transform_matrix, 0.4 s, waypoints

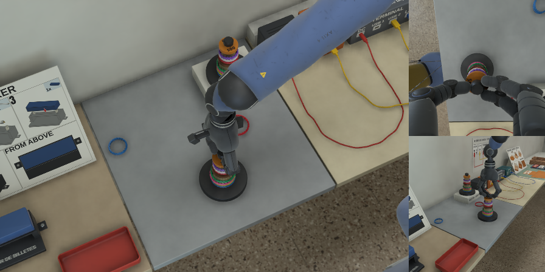R 633 45 144, 0 1 -100, 96 -30 0, 18, tips 0 -23 158, 15 17 159, -15 18 160. Base. Camera 46 493 1584, 40 -27 -88, -61 -79 -3
matrix: 0.295 0.955 0.000 0.633 0.955 -0.295 0.012 0.045 0.012 -0.004 -1.000 0.144; gripper: 0.018; thumb: 0.000 -0.023 0.158; index: 0.015 0.017 0.159; middle: -0.015 0.018 0.160
base: 0.000 0.000 0.000

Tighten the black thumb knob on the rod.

matrix: 0.901 0.433 -0.002 0.633 0.433 -0.901 0.008 0.044 0.002 -0.008 -1.000 0.145; gripper: 0.003; thumb: 0.000 -0.017 0.156; index: 0.015 0.014 0.158; middle: -0.015 0.014 0.158
